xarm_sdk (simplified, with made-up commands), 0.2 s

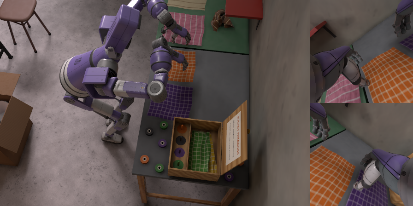R 477 66 934, 0 0 -100, 100 0 0, 66, tips 15 6 124, 21 87 126, 4 87 125, -13 88 122. L 477 242 932, 0 -1 -100, -100 0 0, 67, tips 15 -6 125, 21 -88 126, 4 -87 126, -12 -89 122. Base. Camera 521 -1131 2583, -7 49 -87, 99 14 -1
right.set_servo_cartesian([477.3, 66.0, 934.1, 179.9, 0.0, 90.2])
right.set_gripper_position(587)
right.move_thumb(15.0, 6.0, 124.2)
right.move_index(21.2, 87.2, 125.8)
right.move_middle(3.7, 87.5, 125.4)
right.move_ring(-12.8, 88.0, 121.9)
left.set_servo_cartesian([477.2, 242.3, 932.2, -179.9, -0.5, -90.0])
left.set_gripper_position(591)
left.move_thumb(14.8, -5.9, 124.5)
left.move_index(21.4, -88.0, 125.6)
left.move_middle(4.2, -87.2, 125.7)
left.move_ring(-12.4, -88.5, 122.0)
base.move(0.0, 0.0, 0.0)

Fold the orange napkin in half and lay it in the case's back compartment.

right.set_servo_cartesian([478.1, 65.8, 933.7, 180.0, -0.1, 90.2])
right.move_index(21.1, 87.4, 125.8)
right.move_middle(3.8, 87.4, 125.4)
right.move_ring(-12.7, 87.5, 121.8)
left.set_servo_cartesian([477.8, 241.9, 932.0, -179.9, -0.4, -90.0])
left.move_index(21.3, -88.2, 125.6)
left.move_middle(4.3, -87.4, 125.8)
left.move_ring(-12.4, -88.7, 122.0)
base.move(-1.5, 12.1, 0.0)
